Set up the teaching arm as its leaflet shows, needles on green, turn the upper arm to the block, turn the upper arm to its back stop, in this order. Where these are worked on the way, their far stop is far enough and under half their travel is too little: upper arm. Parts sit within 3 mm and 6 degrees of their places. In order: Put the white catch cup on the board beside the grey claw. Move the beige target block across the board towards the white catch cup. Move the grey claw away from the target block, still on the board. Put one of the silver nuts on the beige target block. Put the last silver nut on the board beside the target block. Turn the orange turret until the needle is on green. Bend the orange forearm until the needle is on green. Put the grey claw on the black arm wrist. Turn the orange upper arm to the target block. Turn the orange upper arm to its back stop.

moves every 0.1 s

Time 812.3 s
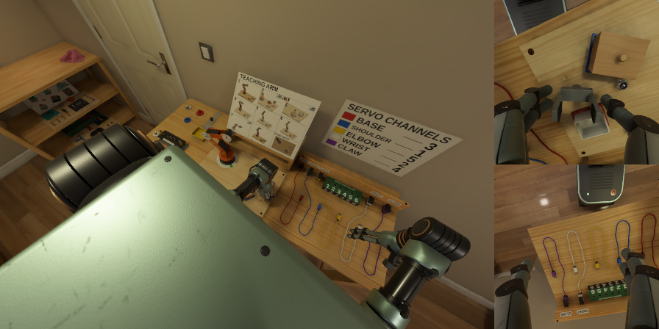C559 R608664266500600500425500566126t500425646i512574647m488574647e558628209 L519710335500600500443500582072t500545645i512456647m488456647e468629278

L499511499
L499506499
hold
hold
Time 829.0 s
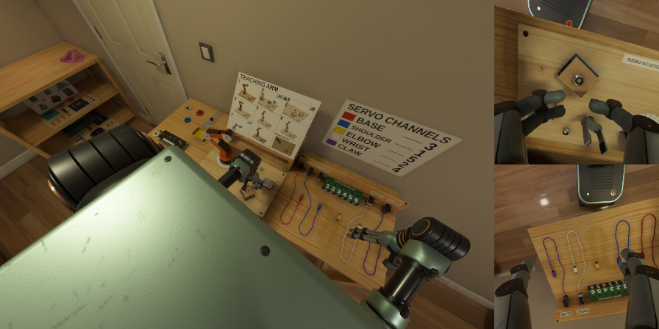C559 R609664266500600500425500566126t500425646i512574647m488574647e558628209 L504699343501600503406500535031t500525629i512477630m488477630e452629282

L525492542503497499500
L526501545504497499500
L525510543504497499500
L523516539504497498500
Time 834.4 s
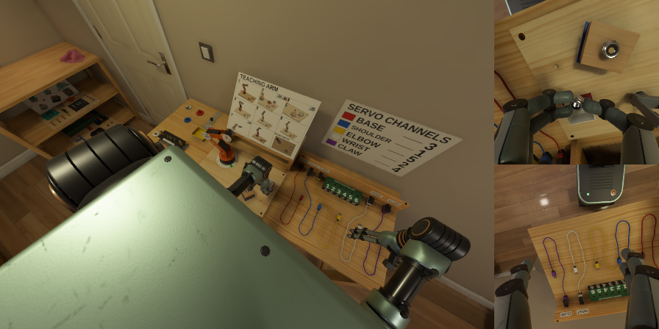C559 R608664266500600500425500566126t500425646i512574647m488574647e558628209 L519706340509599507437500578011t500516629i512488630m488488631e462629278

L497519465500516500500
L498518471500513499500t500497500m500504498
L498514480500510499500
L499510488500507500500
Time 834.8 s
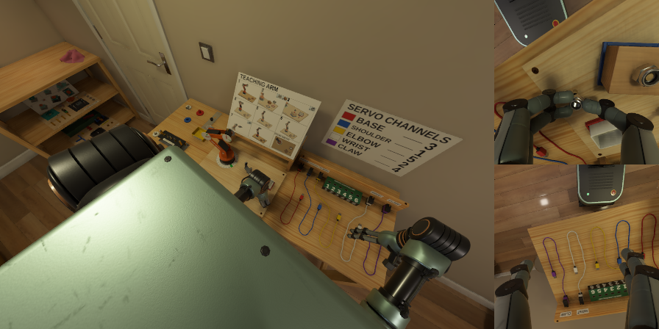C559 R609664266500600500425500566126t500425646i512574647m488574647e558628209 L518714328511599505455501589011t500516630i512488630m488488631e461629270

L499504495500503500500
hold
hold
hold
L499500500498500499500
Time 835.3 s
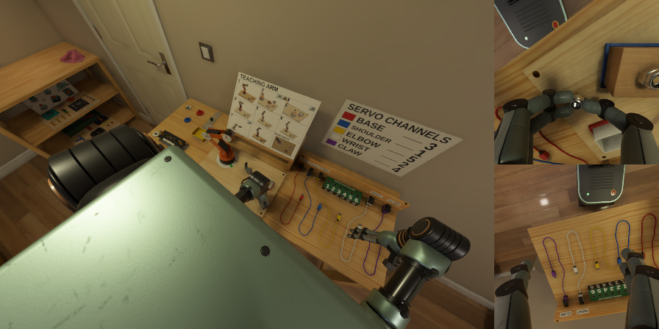C559 R609664266500600500425500566126t500425646i512574647m488574647e558628209 L518715327511599504456501590011t500516630i512488630m488488631e461629269

L500500500496500499500
L499500501494500499500
L499501501493499499500
L499502501494499499500
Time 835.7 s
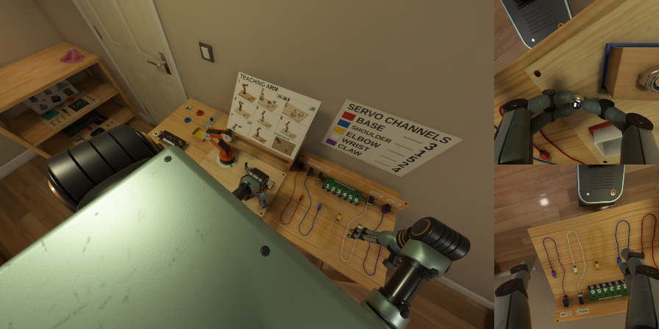C559 R608664266500600500425500566126t500425646i512574647m488574647e558628209 L518716327512599497456508589011t500516630i512488630m488488631e461629273

L500503500496500499500
L500504499
L499505499
L499505500
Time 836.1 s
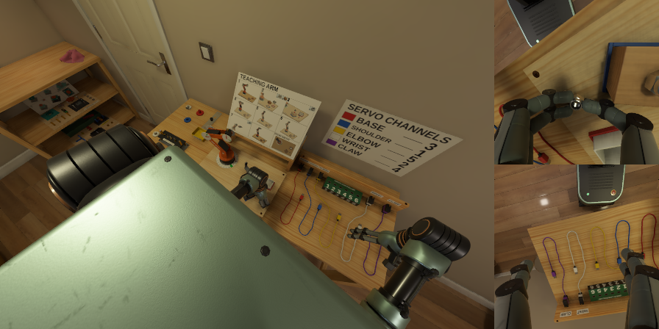C559 R608664266500600500425500566126t500425646i512574647m488574647e558628208 L518717327513599493456512589011t500516630i512488630m488488631e461629276

L500504500
L500503500
hold
L499500499
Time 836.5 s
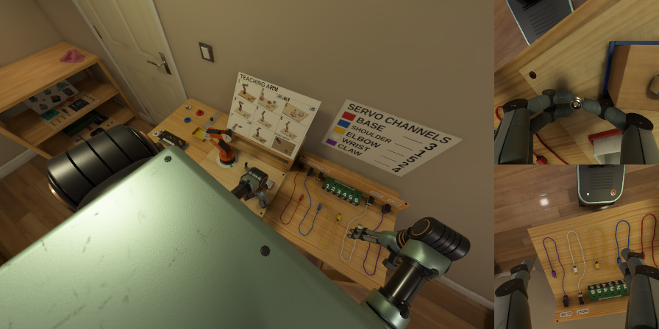C559 R608664266500600500425500566126t500425646i512574647m488574647e558628209 L518719327513599493456512589011t500516630i512488630m488488631e462629277

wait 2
Lt500498499i500501500m500502499
Lt500499500i500501500m500501500
Lt500501500i500499500m500499500
Lt500503500i500497500m500497500
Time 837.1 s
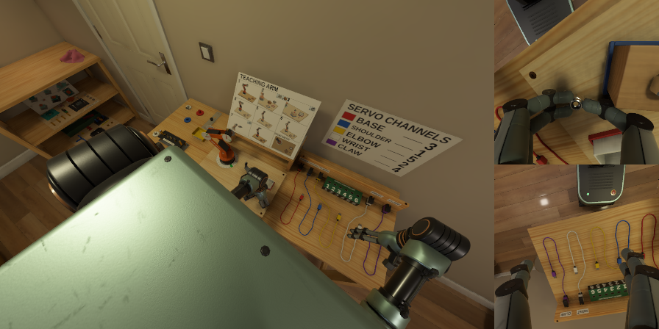C559 R609664266500600500425500566126t500425646i512574647m488574647e558628209 L518719327513599493456512589012t500517630i512488630m488487631e462629277

Lt500504500i500495500m500495500
Lt500508500i500491500m500491500
Lt500511502i500491501m500490500
Lt500510502m500493500
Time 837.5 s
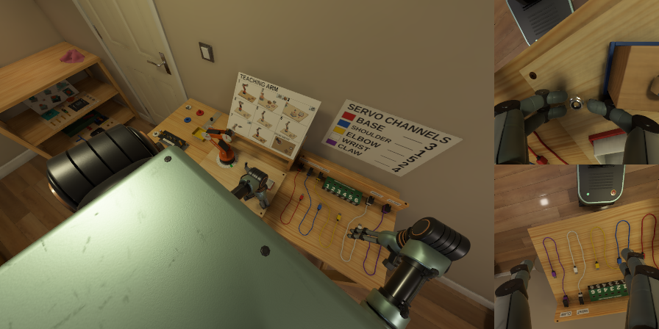C559 R608664266500600500425500566126t500425646i512574647m488574647e558628209 L518719327513599493456512589028t500524629i512479630m488478631e462629277

Lt500508502
Lt500506501i500498500m500499500
hold
Lt500503501
Lt500502501
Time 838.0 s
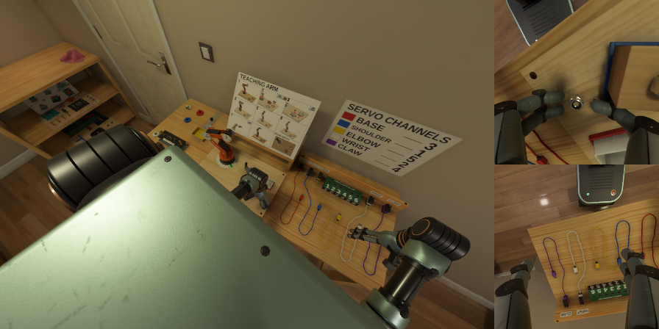C559 R608664266500600500425500566126t500425646i512574647m488574647e558628209 L518719327513599494456512589035t500528629i512477631m488476631e462629277

L499499500
L499497500t500501501
L499493500
L500488500t500497500
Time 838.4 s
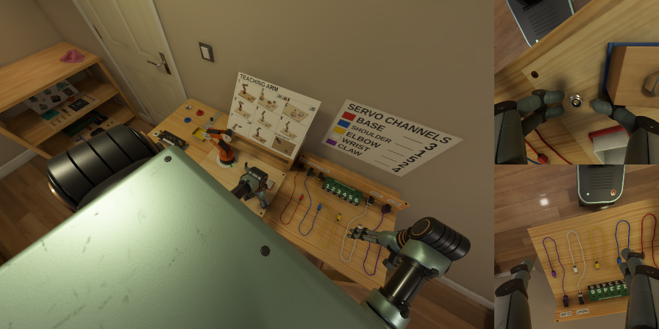C559 R609664266500600500425500566126t500425646i512574647m488574647e558628209 L518717327513599493456512589036t500529630i512476631m488476631e461629276

L500485499t500496500
L500485499
L499486499
L499490499
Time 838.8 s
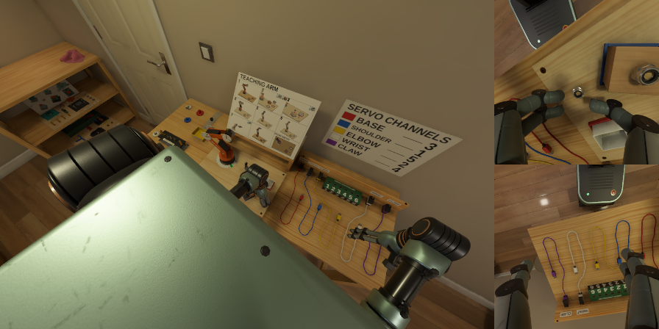C559 R608664266500600500425500566126t500425646i512574647m488574647e558628209 L518711327513599493456512589032t500525630i512476631m488476631e460629274

L499493499
L500496500
hold
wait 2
Lt500501501i500499501m500499501
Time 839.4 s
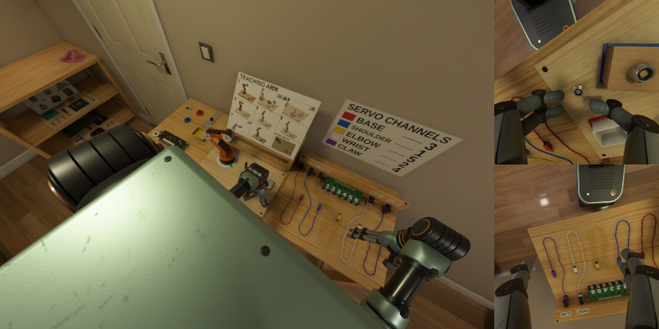C559 R608664266500600500425500566126t500425646i512574647m488574647e558628209 L518710327513599493456512589032t500525630i512476631m488476631e460629274

Lt500509508i500489509m500489509
Lt500527516i500471516m500471516
Lt500538515i500457514m500457514
Lt500536508i500461507m500462506
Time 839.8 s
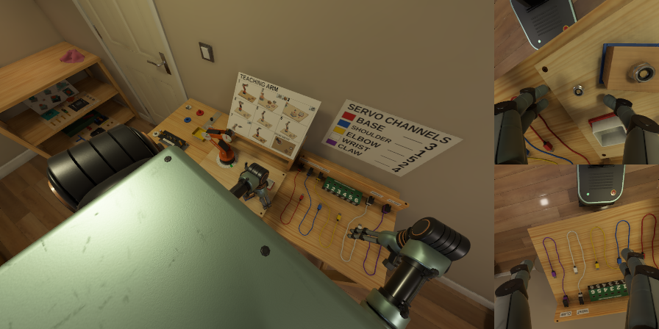C559 R608664266500600500425500566126t500425646i512574647m488574647e558628209 L518710327513599493456512589082t500549645i512450646m488450647e460629274

hold
Lt500514498m500490499
hold
Lm500499500
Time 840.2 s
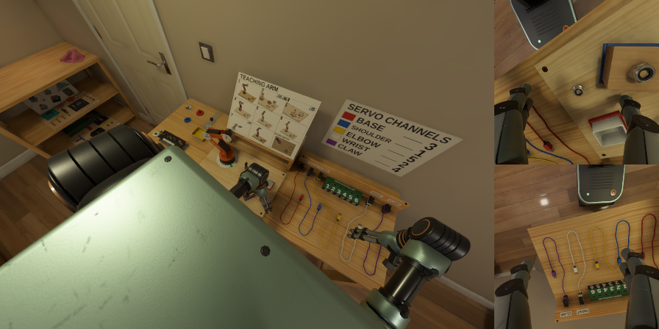C559 R608664266500600500425500566126t500425646i512574647m488574647e558628209 L518710327513599493456512589126t500574646i512426647m488425647e460629274

L498495501t500491500i500507500m500509500
L494485506t500487500i500512500m500512500
L489474512m500511500
L485464518500499500500t500492499i500510499m500511499
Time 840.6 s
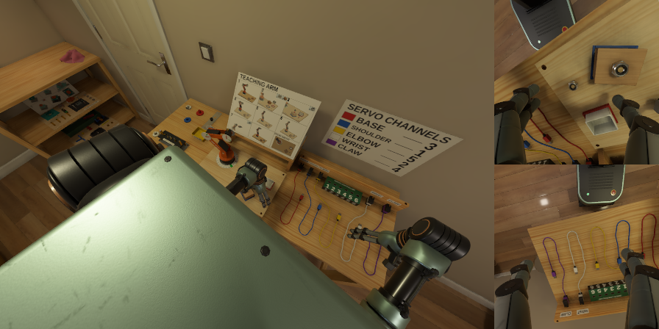C559 R608664266500600500425500566126t500425646i512574647m488574647e558628209 L515703331513599494456512589107t500562646i512438647m488438647e457629275

L482457522500497500500t500494500i500510500m500511500
L480454524500495500500t500494500i500511500m500511500
L480455524500493500500t500494500i500511500m500512500
L479454526501490499500t500493500i500511500m500512500
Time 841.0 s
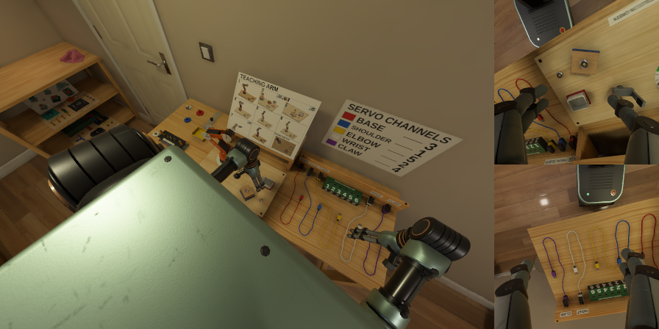C559 R609664266500600500425500566126t500425646i512574647m488574647e558628209 L507684341514599495448511585087t500555646i512451647m488452647e446628284

L479456526501488499500t500493500i500511500m500511500
L478457527500487499500t500492500i500511500m500512500
L478458527500487499500t500492500i500512500m500512500
L477458529500486499500t500491500i500512500m500511500
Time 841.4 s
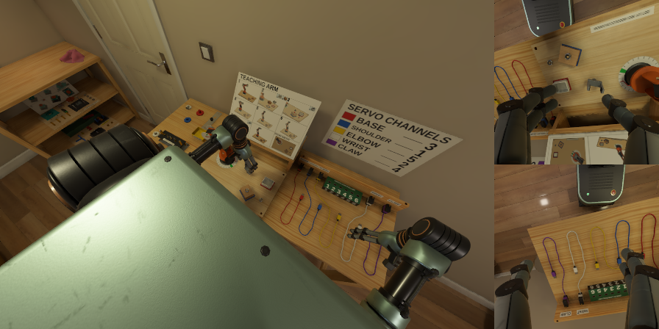C559 R609664266500600500425500566126t500425646i512574647m488574647e558628208 L498666353516599499433511573064t500546646i512464647m488466647e431620300

L477461530500487499500t500491500i500505500m500505500
L476461532500487499500t500491500i500505500m500504500
L475463532500487499500t500488500
L475467533500487498500t500498499i500505499m500504499
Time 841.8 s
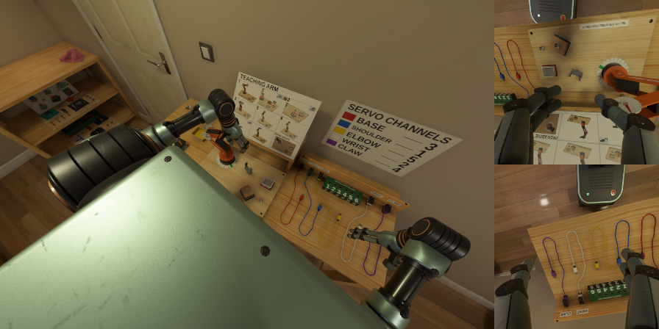C559 R609664266500600500425500566126t500425646i512574647m488574647e559628208 L488650367517598503420512559047t500534646i512470647m488470647e415601317

L473470536500487498500t500498500i500502500m500501500
L473476538500487498500t500498500i500502500m500501500
L475485535500489498500t500493499i500503499m500503499
L481496528501491499500t500499500i500500499m500499500
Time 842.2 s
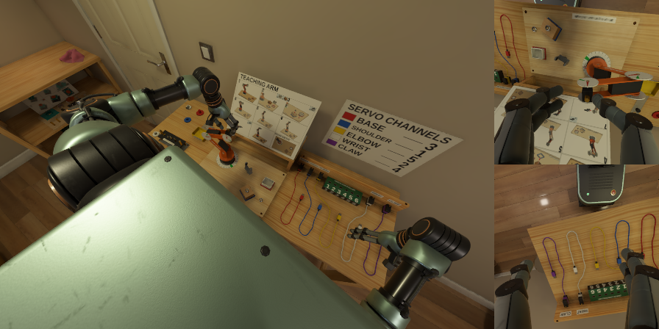C559 R609664266500600500425500566126t500425646i512574647m488574647e559628208 L477642383519598506411515544041t500531645i512473646m488473646e406579327

L488503519501493499500t500498500i500499500m500499500
L494506510500495499500
L498505504
hold
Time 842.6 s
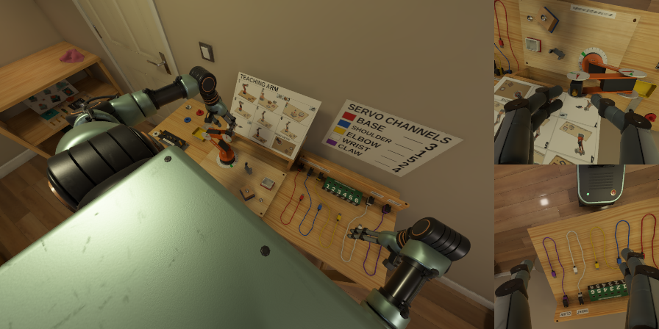C559 R609664266500600500425500566126t500425646i512574647m488574647e559628208 L474645387520598507409516539042t500530645i512471647m488471646e407581327

hold
hold
hold
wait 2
L500498497
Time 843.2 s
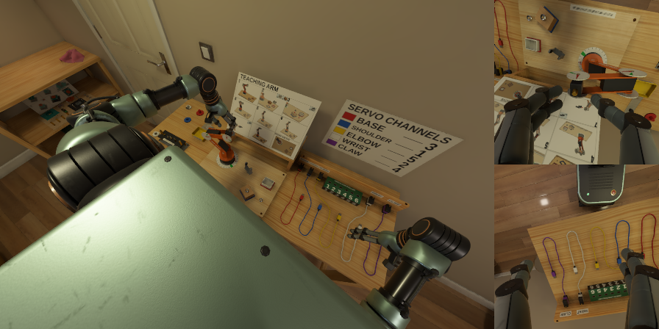C559 R609664266500600500425500566126t500425646i512574647m488574647e559628208 L475645387520598507409516539042t500530645i512471647m488471646e407582327

hold
hold
hold
L501503499501499501500
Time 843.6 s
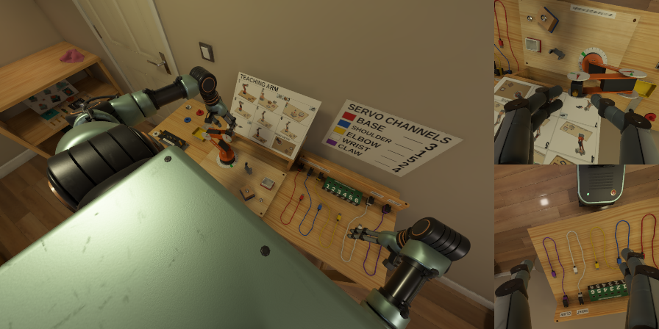C559 R609664266500600500425500566126t500425646i512574647m488574647e559628208 L475644387519598507409515539042t500530645i512471647m488471646e407581327

L502508499501498502500
L504513499501497502500
L504516499501498502500
L504516500
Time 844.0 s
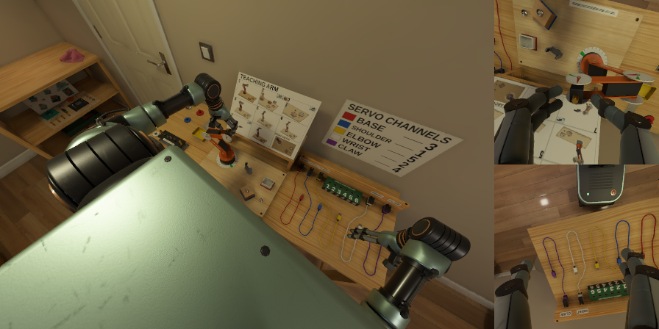C559 R609664266500600500425500566126t500425646i512574647m488574647e559628208 L476651388517598508408512536042t500530645i512471647m488471646e411590325

L502513500
L502509499
L501505499
L500502499
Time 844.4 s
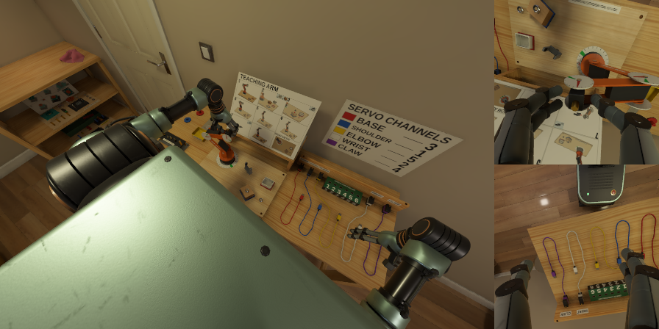C559 R609664266500600500425500566126t500425646i512574647m488574647e558628208 L477655388516598509408512536042t500530645i512471647m488471646e414595323

L500500498500499500500
hold
L500499498
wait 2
Lt500496500i500504500m500504500
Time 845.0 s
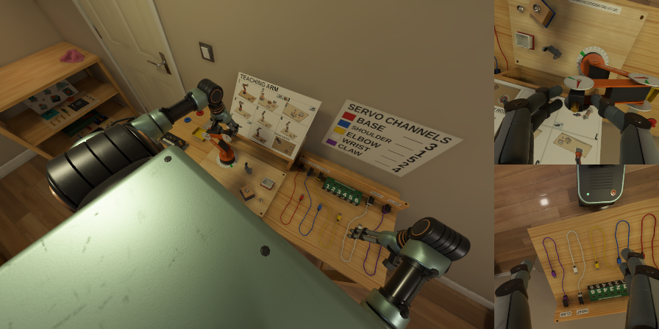C559 R609664266500600500425500566126t500425646i512574647m488574647e558628208 L477655388516598509407512535041t500530645i512471647m488471646e414596323

Lt500488500i500512500m500512500
Lt500488500i500512500
Lt500488500i500512500m500512500
Lt500497499i500502499m500502499
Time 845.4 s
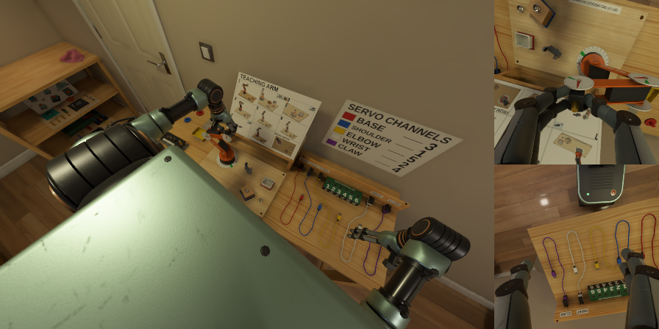C559 R609664266500600500425500566126t500425646i512574647m488574647e559628208 L477655388516598509407512535019t500519646i512482647m488482647e414596323

Lt500489495i500508497m500508497
Lt500480490i500515493m500515493
Lt500475488i500519492m500519492
Lt500482492i500514495m500515495
Lt500484493m500513495
hold
Li500513495m500514495
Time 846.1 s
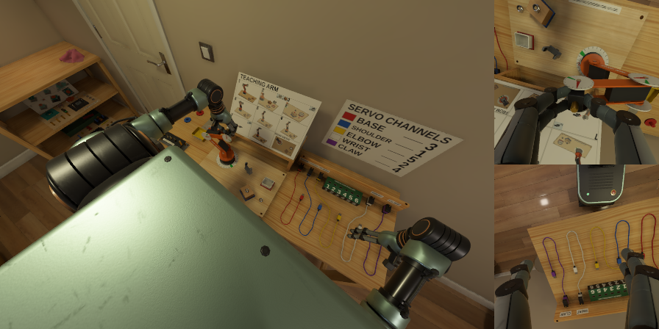C559 R609664266500600500425500566126t500425646i512574647m488574647e559628208 L477655388516598509407512535017t500517645i512483646m488483646e414596323

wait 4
L501497498
hold
hold
L500497497500504500500
L499497496500508500500
L499498495500511500500t500482492i500514495m500514495
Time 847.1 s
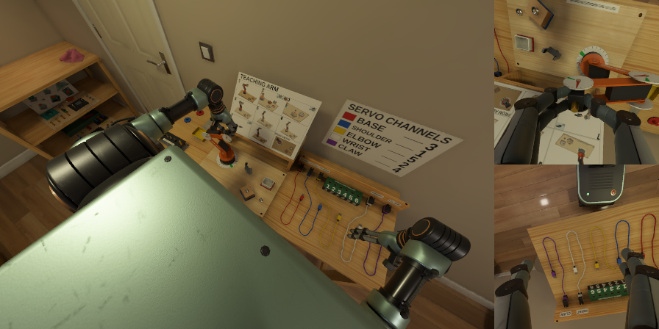C559 R609664266500600500425500566126t500425646i512574647m488574647e559628208 L477655388517598508409512540017t500517645i512483646m488483646e414596323

L498497493500515500500t500480491i500517494m500516494
L497497493500517500500t500477489i500518493m500517493
L497498493500517500500t500476488i500519492m500518492
L496498494500517500500
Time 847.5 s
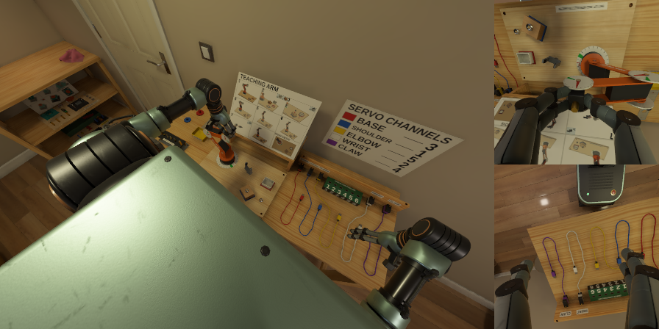C559 R609664266500600500425500566126t500425646i512574647m488574647e559628208 L476655386518598504418512557016t500517645i512483646m488484646e413594323

L496497494500517500500
L496498494500518500500
L496498494500518500500
L495497494500518500500
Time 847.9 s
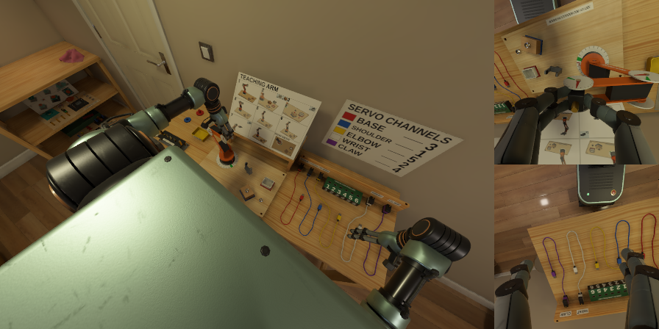C559 R609664266500600500425500566126t500425646i512574647m488574647e558628208 L475655385519598500434512574016t500517645i512483646m488484646e413593323

L495497495500517500500
L495494496501515501500
L495488498503513501500
L495479502506508503500
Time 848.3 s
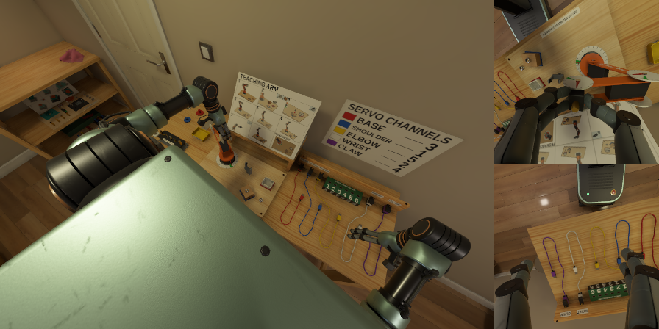C559 R608664266500600500425500566126t500425646i512574647m488574647e558628207 L473654384517598497454511588016t500517645i512483646m488484646e411591324

L494470506510503505500
L492465511513500506500
L490462515514499506500
L488465518515498507500m500516493
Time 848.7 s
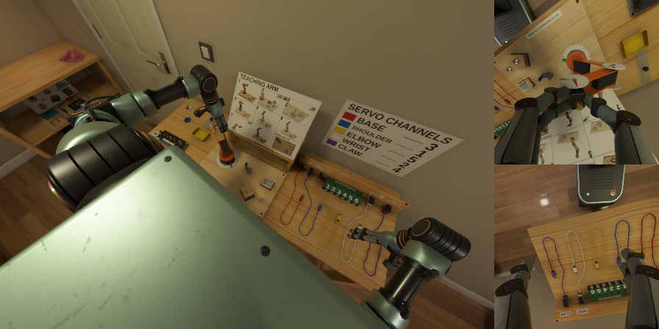C559 R609664266500600500425500566126t500425646i512574647m488574647e558628207 L470642390510599512455493589017t500518645i512483646m488485645e406579327

L489472519515498508500
L491481514516499508500
L494488508517499508500
L498494501517499508500
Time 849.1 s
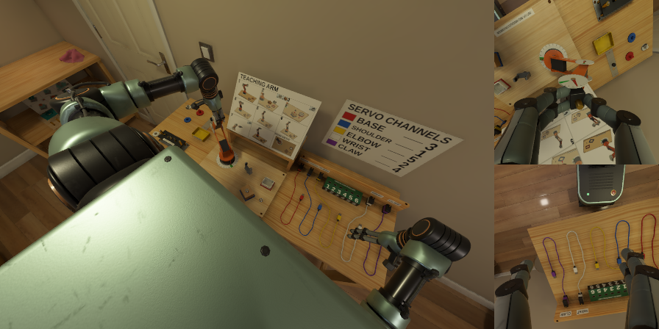C559 R609664266500600500425500566126t500425646i512574647m488574647e558628208 L466636397499595532455471584017t500518645i512483646m488484645e404573329

L501498497517499509500
L501500495517500509500
L501501495516499508500
L501502495516499508500
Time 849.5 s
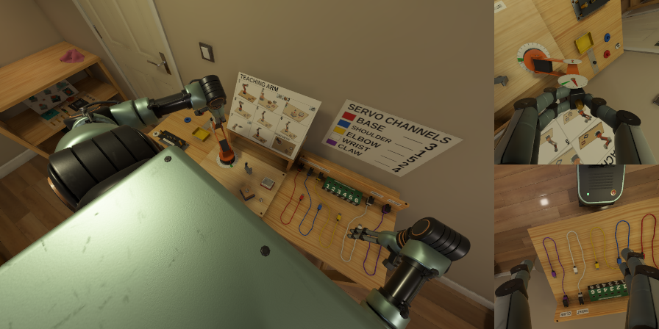C559 R609664266500600500425500566126t500425646i512574647m488574647e558628208 L466636396489586550459450576017t500518645i512483646m488484645e406585324

L501502495516499508500
L501503495516500508500
L501504496516500509500
L501505496516500509500
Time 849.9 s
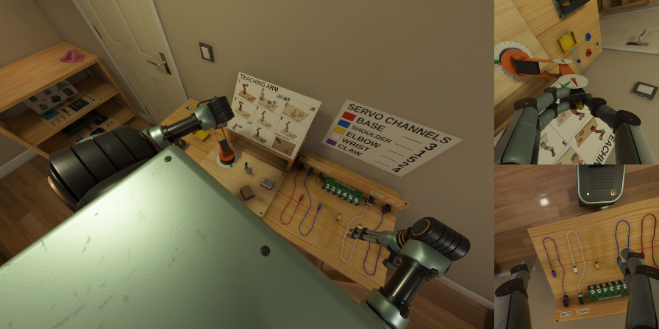C559 R609664266500600500425500566126t500425646i512574647m488574647e558628209 L467637395478569569466429561017t500518645i512483645m488484645e413603313

L500505497516500508500
L500505498516500508500m500516495
L499506499516500509500
L499507499516500509500
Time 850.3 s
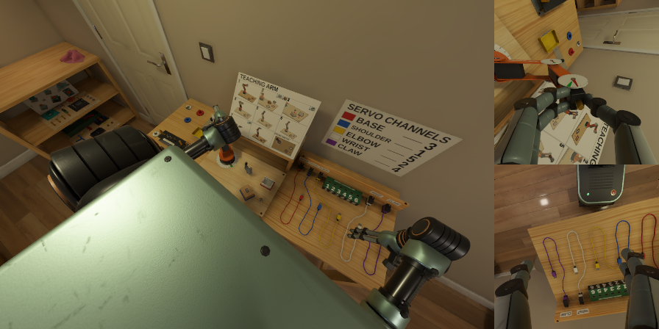C559 R609664267500600500425500566126t500425646i512574647m488574647e558628209 L468638394471550582475414544017t500518645i512483645m488484645e421616299

L499507499516500509500
L498507500515500508500
L498507501514500508500
L498507501512500507500
